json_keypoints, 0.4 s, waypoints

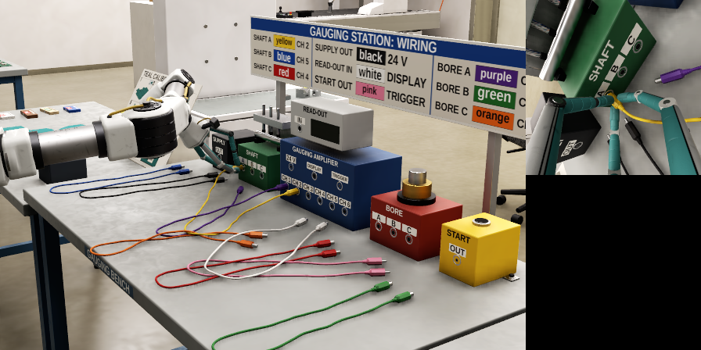R 797 122 898, 74 12 -67, -66 -11 -75, 8, tips 0 -5 195, 10 8 199, -10 8 199. Base. Camera 98 -1699 1447, 38 88 -28, 92 -39 -1
{"arm": {"points": [708.8, 107.3, 978.4, 806.3, 123.2, 908.8, 788.0, 120.0, 888.1], "thumb": [0.0, -5.4, 195.3], "index": [10.3, 7.8, 198.9], "middle": [-9.8, 8.2, 198.8]}, "base": [0.0, 0.0, 0.000]}

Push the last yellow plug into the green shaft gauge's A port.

{"arm": {"points": [713.0, 106.8, 976.9, 818.8, 124.0, 916.9, 784.9, 118.2, 878.0], "thumb": [0.0, 11.6, 188.0], "index": [-24.6, -13.5, 179.9], "middle": [23.4, -13.9, 180.8]}, "base": [0.1, 0.3, 0.000]}
